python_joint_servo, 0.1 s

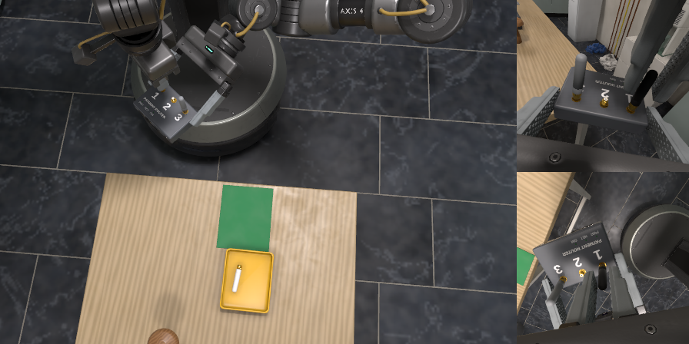R joints 123 -11 -123 98 -47 27 -112, 459 42 182, 0 0 -100, -74 -67 0, 16. L joints 71 39 -122 136 42 -53 -130, 475 69 136, 71 -60 -38, -65 -76 0, 100. Torso joints 715. Camera 838 244 910, -30 -2 -95, -8 100 0
right.servo_j([2.151, -0.192, -2.148, 1.704, -0.812, 0.479, -1.963])
right.gripper.move(0.016)
left.servo_j([1.242, 0.683, -2.135, 2.368, 0.737, -0.921, -2.269])
left.gripper.move(0.100)
torso.move(0.715)

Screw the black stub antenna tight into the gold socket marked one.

right.servo_j([2.150, -0.193, -2.147, 1.702, -0.814, 0.479, -1.954])
right.gripper.move(0.000)
left.servo_j([1.239, 0.685, -2.133, 2.369, 0.742, -0.919, -2.275])
left.gripper.move(0.090)
